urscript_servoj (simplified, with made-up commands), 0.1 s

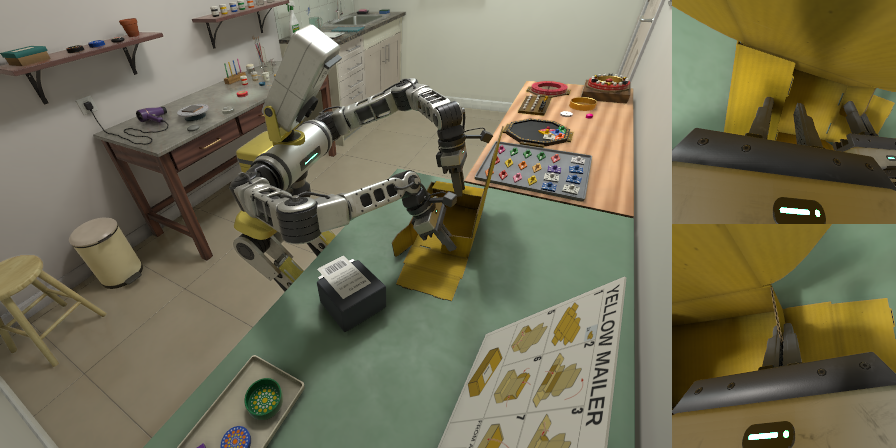R joints 106 30 -104 97 68 -65 69, 576 -91 39, 60 6 -79, 10 -100 0, 2. L joints 112 20 -98 75 100 -82 59, 553 68 109, 28 -8 -96, 6 -99 10, 30. Torso joints 235. Base. Camera 680 -802 672, -42 66 -62, 88 47 -10
right: servoj([1.8496, 0.5178, -1.8194, 1.6875, 1.1918, -1.1424, 1.2039])
right: rq_move(251)
left: servoj([1.9605, 0.3524, -1.7070, 1.3161, 1.7395, -1.4388, 1.0357])
left: rq_move(186)
set_torso([0.235])
set_base([0.000, 0.000, 0.0000])

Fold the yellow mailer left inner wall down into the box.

right: servoj([1.8489, 0.5178, -1.8203, 1.6861, 1.1915, -1.1410, 1.2019])
right: rq_move(255)
left: servoj([1.9428, 0.3190, -1.7612, 1.3544, 1.6584, -1.4057, 1.1165])
set_base([0.000, 0.000, -0.0001])
